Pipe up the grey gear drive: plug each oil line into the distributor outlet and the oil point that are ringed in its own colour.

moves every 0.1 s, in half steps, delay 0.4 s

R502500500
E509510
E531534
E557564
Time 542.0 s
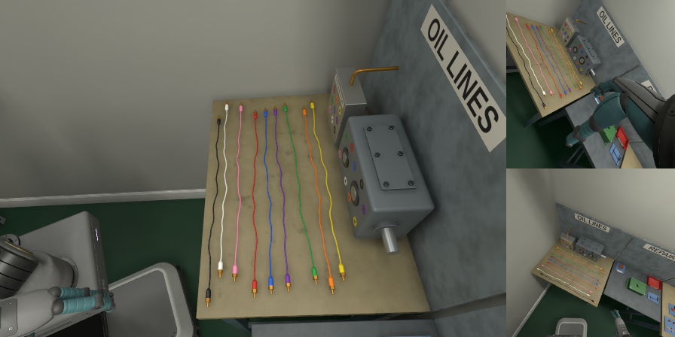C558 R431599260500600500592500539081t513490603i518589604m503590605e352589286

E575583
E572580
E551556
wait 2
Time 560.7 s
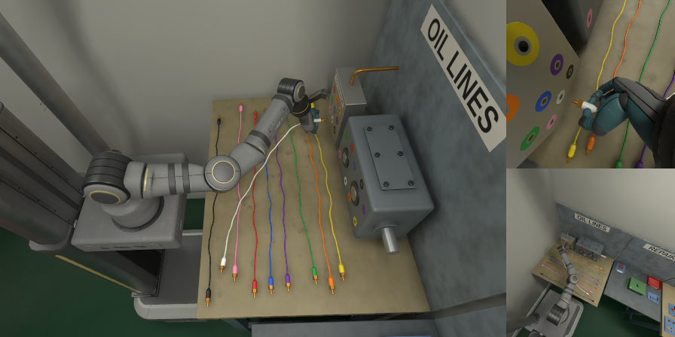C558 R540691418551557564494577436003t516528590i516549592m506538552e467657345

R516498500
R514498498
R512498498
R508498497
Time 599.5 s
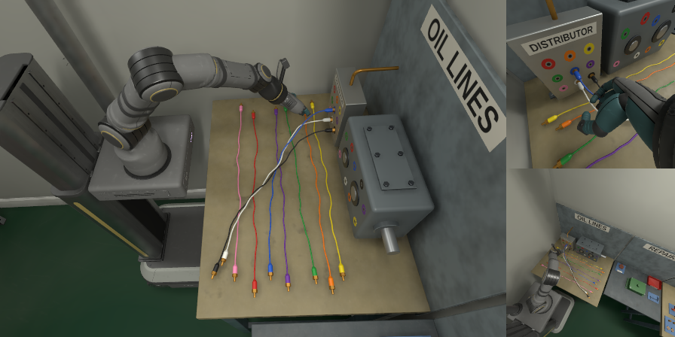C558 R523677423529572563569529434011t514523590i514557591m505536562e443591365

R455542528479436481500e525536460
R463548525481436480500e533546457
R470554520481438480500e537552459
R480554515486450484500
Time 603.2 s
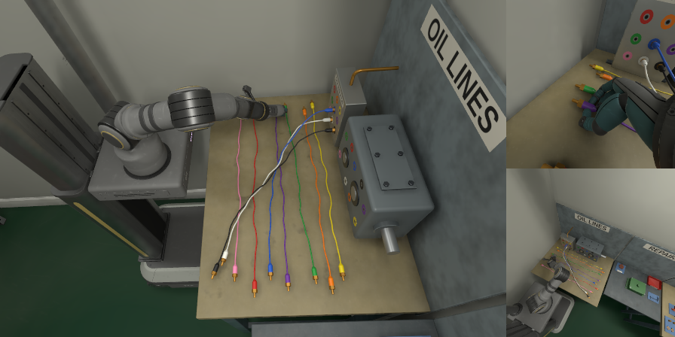C558 R505703439500584554600500500003t515528591i515550592m505536563e458611359

R501466496502508502500m500500497
R503442492507524507500t501508496i501492496e472454506
R506428487512542513500t500505498i500495498m500500497
R513422478516554518500t500504499i499496499
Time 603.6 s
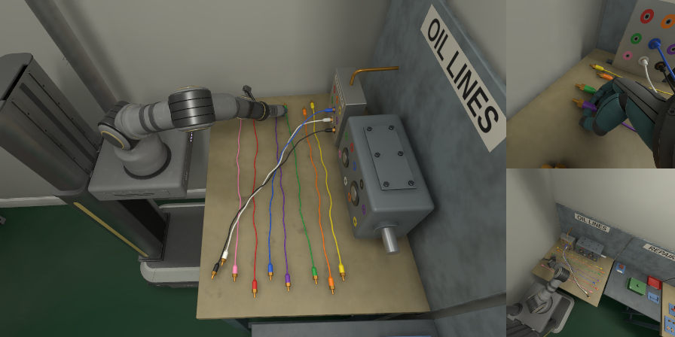C558 R505704440500584554600500500001t515529589i516549591m505536560e458611359

R518422471519560520500i500496498m500500497
R523426463519562522500
R529432456519564522500m500500498
R534438451519564522500e456454516
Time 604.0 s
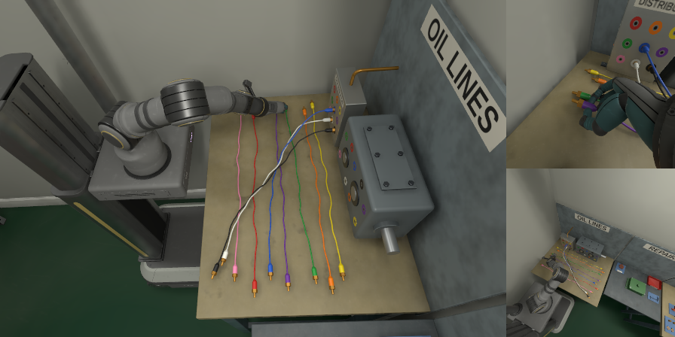C558 R506695438504582557599504487001t515529590i516549591m505537557e453603360

R537444447517564522500e463468509
R541450442517564522500m500501499
R543458440517564522500
R544466436519564522500
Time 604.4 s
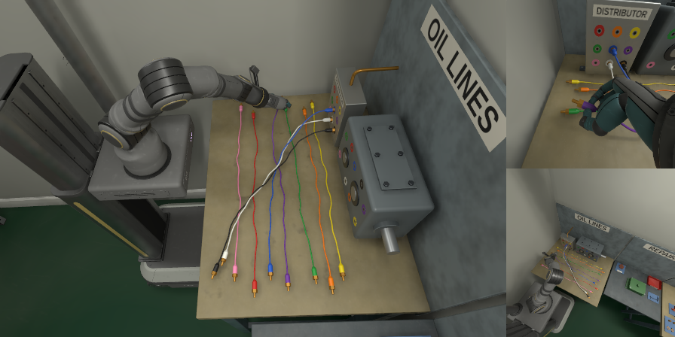C558 R510684433515577562588518456002t514528590i515549591m505537554e445594363

R546478435519564522500
R550488433519564522500
R552498435519564522500
R559508440517564522500t501506497i501495497
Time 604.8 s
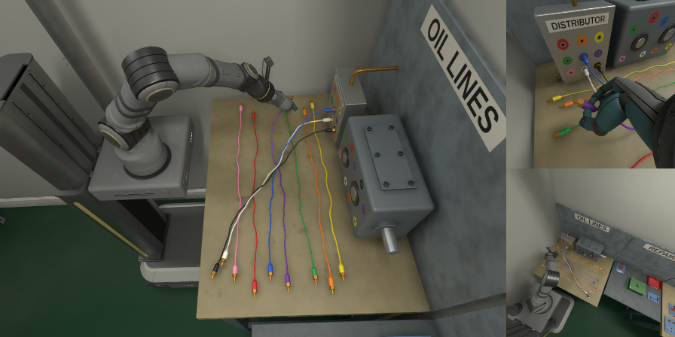C558 R517676424527574562566532432002t514528590i515549591m505537553e442591363

R564516447517564522500t501507497i501494497
R567524459517562520500t501508496i501493496
R567528471516558518500t501509496i501492496
R558530480512542513500t501510495i502491495
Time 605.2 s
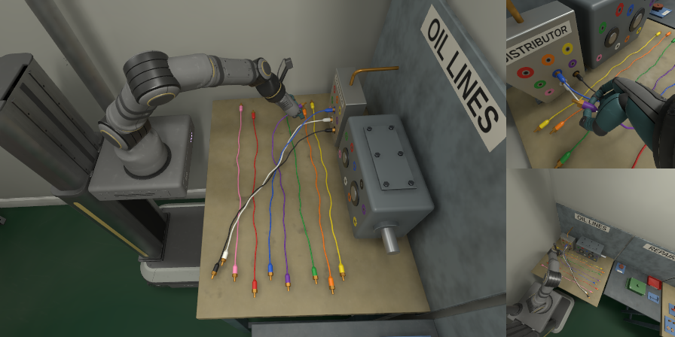C558 R524674416538572558540544420002t514528590i515549591m505538553e443593362

R547526490
R529516494503510504500t501510495i502490495
Rt501509496i501491496
R506502497500502500500t501505498i501494498
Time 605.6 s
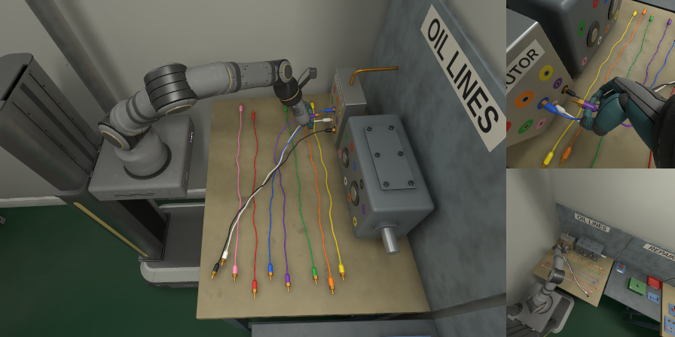C558 R534677408548572551507555416002t514529590i515549591m505538553e451600362

Rt501504498i501495498
hold
R500498500
R502498500
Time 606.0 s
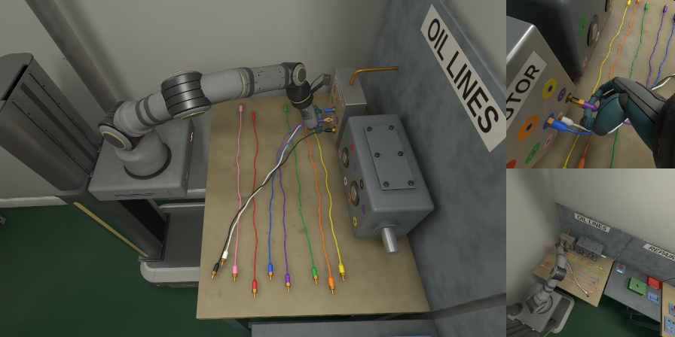C558 R540680407551572547496557418001t514529590i515549591m505538553e456606364

R512498498500502502500
R522500497501502504500
R526500497
R524500499
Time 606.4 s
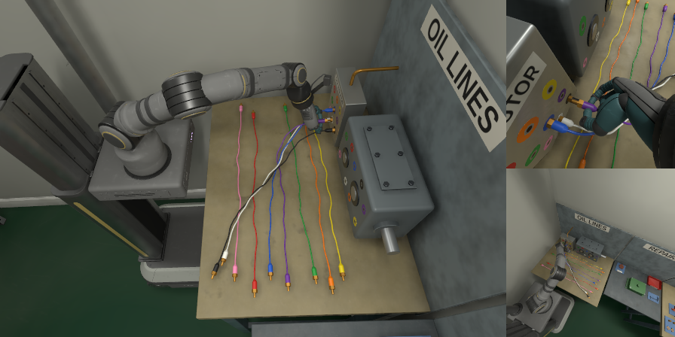C558 R541681407551572547495557418002t514528590i516549592m505538553e456606364

R520500497
R516498498
R512500498
R512498498
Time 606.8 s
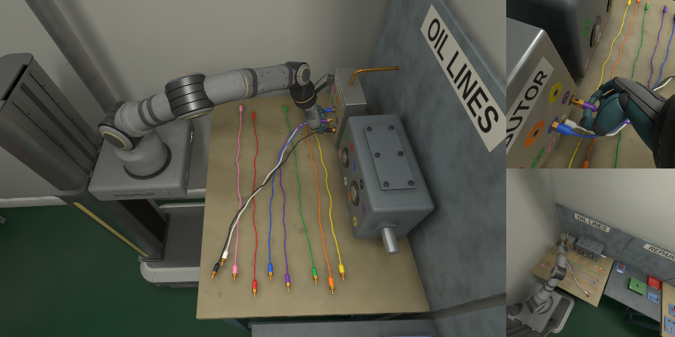C558 R543681407550573547494557418002t514528590i516549592m505538553e458609365

hold
hold
Rt501505498
Rt501506498i501494497
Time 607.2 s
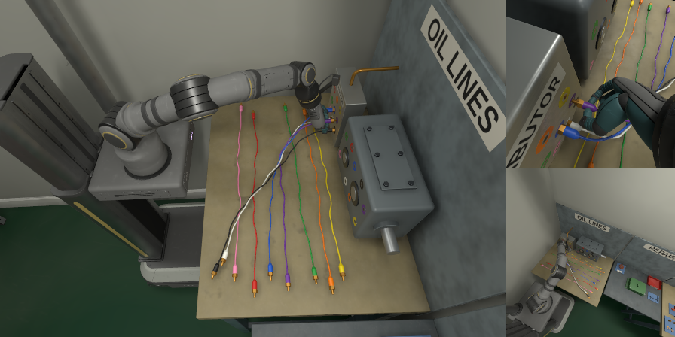C558 R546681407550573547493557418002t514529590i516549592m505538553e459610366

Rt501508497i501493496
Rt501509496i501492495
R504500499t502512494i502489493
R506500501499498496500t503517490i504484489
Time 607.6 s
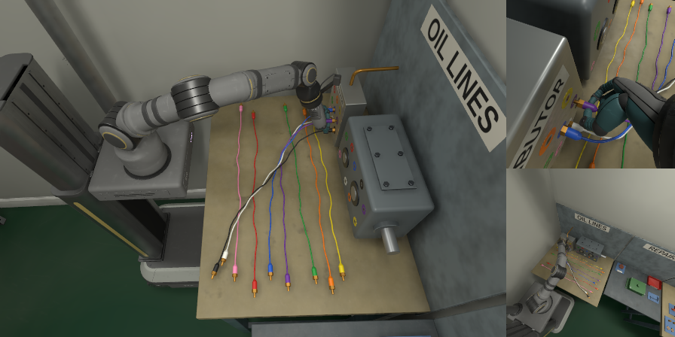C558 R546681407550573547493557418002t514529590i516549592m505538553e459611366

R510498501501498492500t503518490i504483489
R514498500500496488500
R518498500500496488500
R520498501501496490500
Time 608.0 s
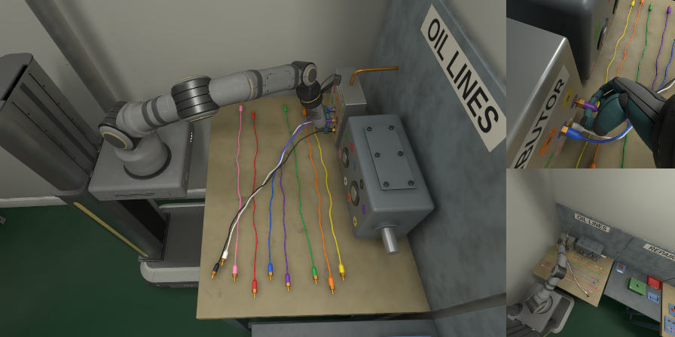C558 R547681407550573547494557418001t514529590i515549591m505538553e459611366

R522496501
R525496503
R525498503
R518496502500500498500
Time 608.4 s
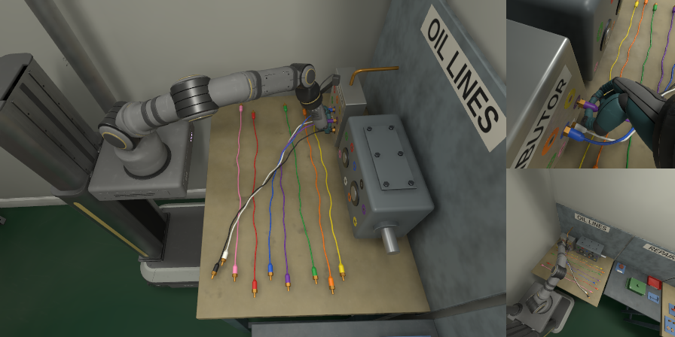C558 R548681407553570547498557418001t513530589i515549591m505538553e459610366

hold
hold
hold
R510498501t504512494i503487493
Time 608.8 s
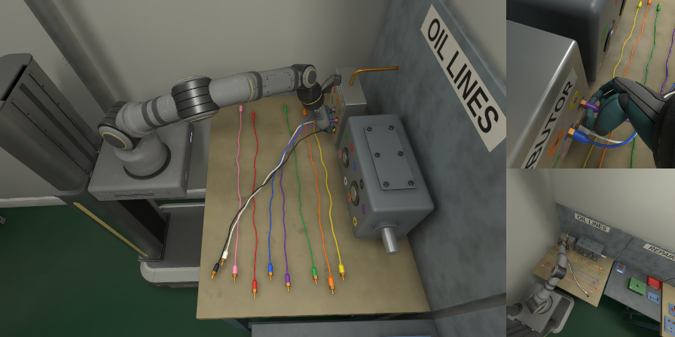C558 R550681407554569548499557418000t512531589i515549591m505538553e460611366

R506498501t502503498i501496498
R500498500t500499500i500500501
R494498499t500498500i500501500
R483488492t500498500i500501499
R468474486500496500500t500498500i500502499
R450464484495482495500t501495500i500504499m500500502
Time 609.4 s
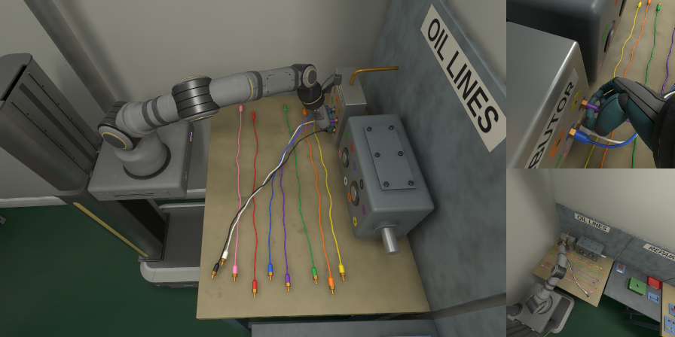C558 R550680407555569547499557418001t511530589i515551592m505538553e460611366

R432460489489466489500t502495501i499504500m500500505
R424460504484450484500t503496501m500498506
R424460522480440483500t502498501m500499506
R435462545479434481500m500500505e446450487
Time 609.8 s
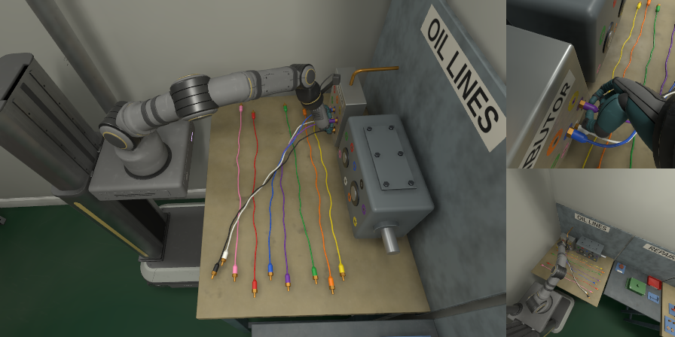C558 R548679406555569548500557418004t511528589i515552591m505538553e458609365

R450464563477432481500t501499501
R468466577479430479500
R479470587479430479500
R490478592479430479500
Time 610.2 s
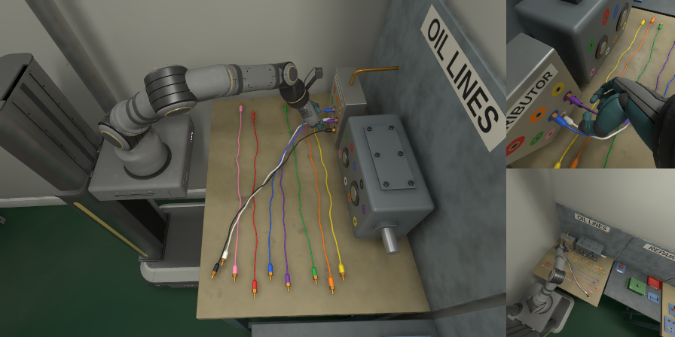C558 R536672407547569555526549417010t513523590i514556591m505536560e446596360

R496486593479432479500
R502506591479432479500
R507526582479432479500
R508552561479432479500
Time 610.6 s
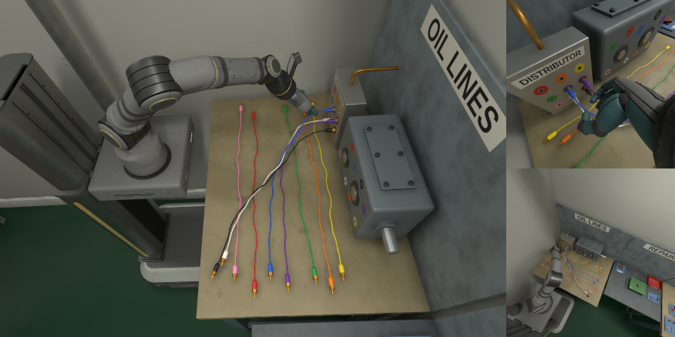C558 R531668417535571561556537425011t514523591i514556591m505537562e444594360

R507572541479432479500
R506588517479432479500
R504594501479432479500e540558483
R506594487482442482500e535560477
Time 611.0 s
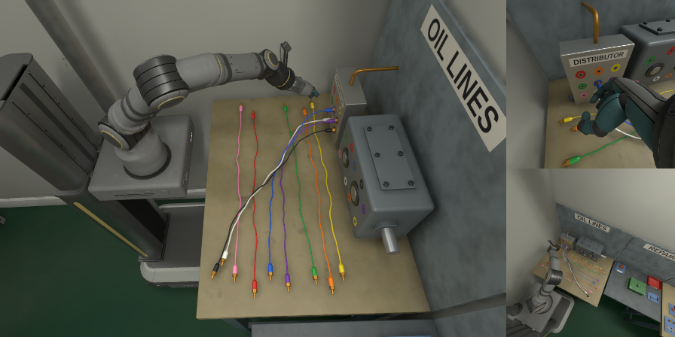C558 R530667431521575563582521448011t514523591i514556591m505537562e447596363

R509586475486454486500
R510570468491472491500
R510552466
R507532475
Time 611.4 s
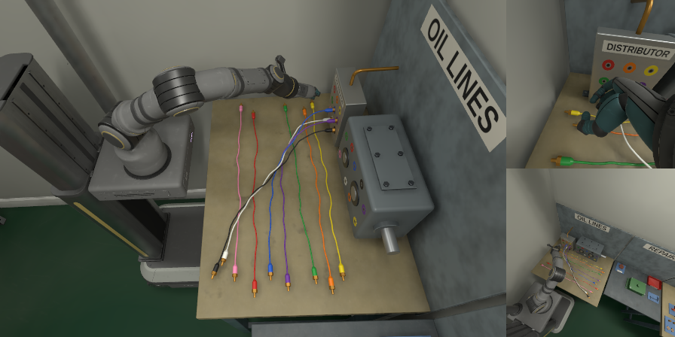C558 R531680436507580559598507479011t514523591i514556591m505537562e454603362

hold
hold
hold
hold
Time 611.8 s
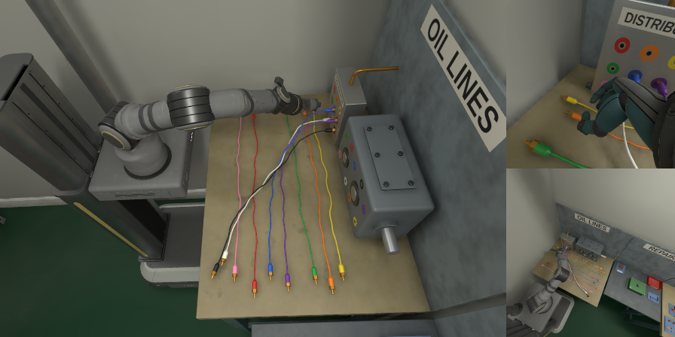C558 R532692432501584554600500499011t514523591i514556591m505537562e458611359

R499506510t500503500i500497500
R499512520t500503499i500498499
R496522533t501508497i502492497m500500498
R496528535t500501500i500499500m500500501
R496532529t501506498i501494498m500500499
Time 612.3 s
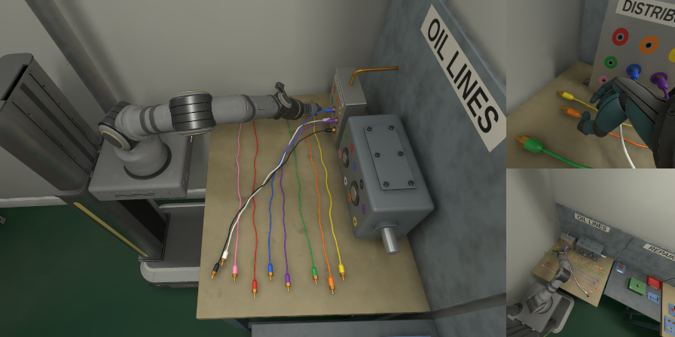C558 R532694430500584554600500500011t514523591i514556591m505537562e458613358

R497530521t500497502i499502502m500500501
R498524512t500501500i500497500
R497516504t499497502i499503502
R496512501
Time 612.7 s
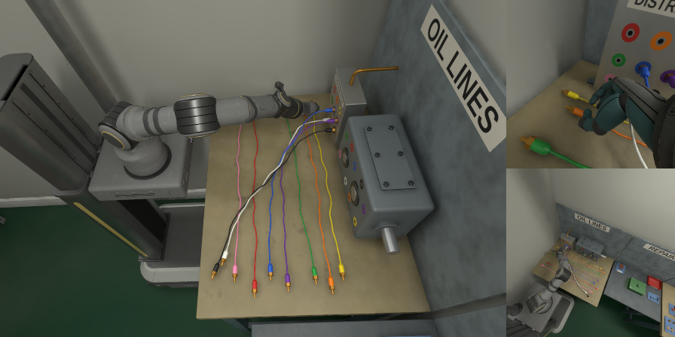C558 R532697434500584554600500499003t515528589i516551590m505537561e460616358

R496512499
R498514500t500499500
R498516500
R500512500
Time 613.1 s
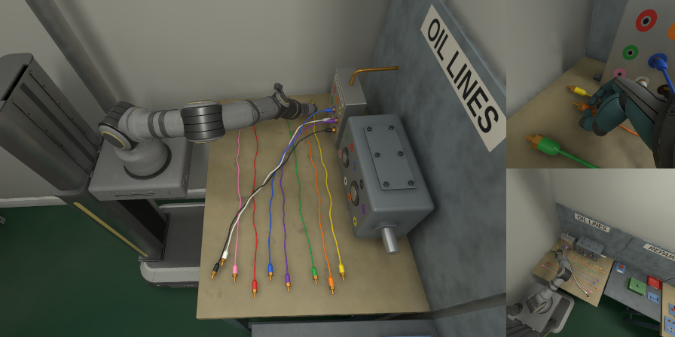C558 R531701437500584554600500500003t515528590i515550591m506537562e462621359

hold
hold
hold
Rt500501500i500499500
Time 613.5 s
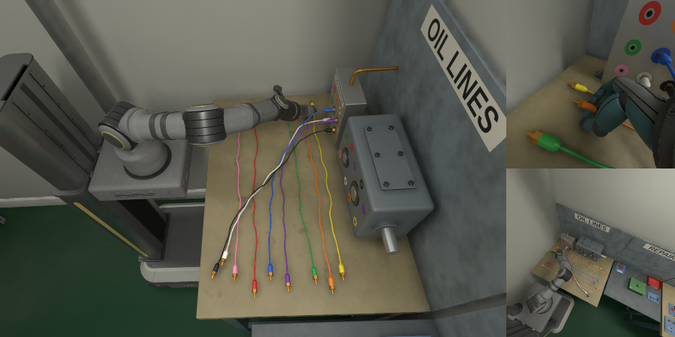C558 R531703437501584554600500500006t514526590i515553592m506537562e463624358

Rt500505500i501495500
hold
Ri501495500
Rt500500499i500498499
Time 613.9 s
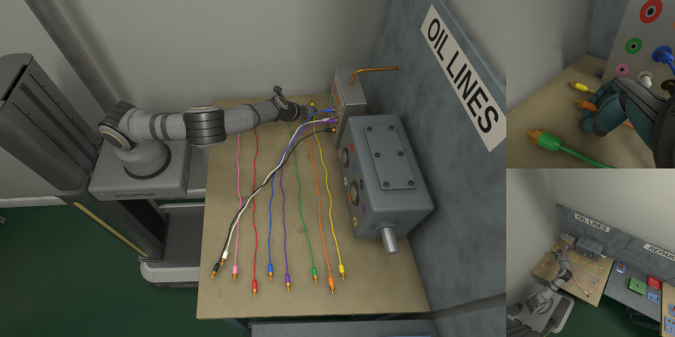C558 R531703437501584554600500500006t515526590i515553592m506537562e463624358

Rt500503498i501496498m500500498
Rt500505497i501494497m500500497
hold
Ri500495498m500500497
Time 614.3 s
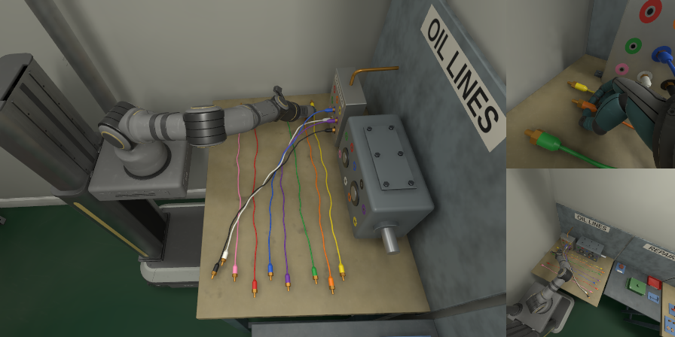C558 R531703437501584554600499499003t515528591i516550592m506537562e463624358

hold
hold
Rm500500497
hold
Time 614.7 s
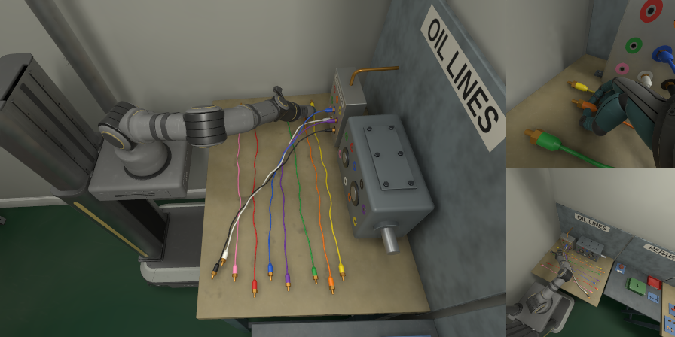C558 R531703437501584554600500499002t515528590i516549591m506537559e463624358

hold
Rt500506498i501494497m500500498
R500500498t501509496i502491495
R498486498500502502500t501510495m500501498
R497468496503508504500i502491495e492476497
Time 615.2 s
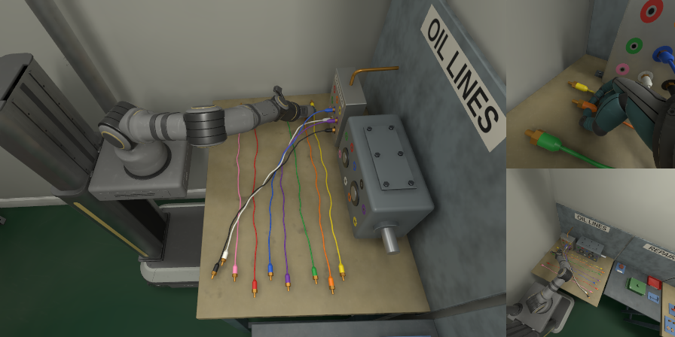C558 R531703437501584554600499500002t515528590i515549591m506537555e463624358

R497446496507522507500t500509496i501492496
R497434492512540513500t500505498i500495498
R495428491516552518500t500504499i500496499
R492424489517560520500
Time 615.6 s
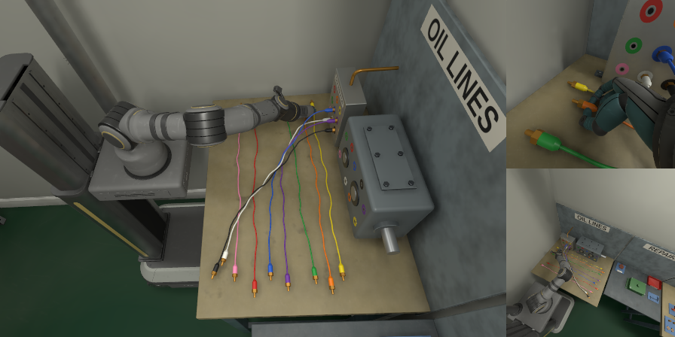C558 R531703437501584554600500499002t515529590i516549591m506537553e463624358

R490424487519562522500e478454501
R488424485517564522500e478456503
R487426481519564522500
R487426479517564522500
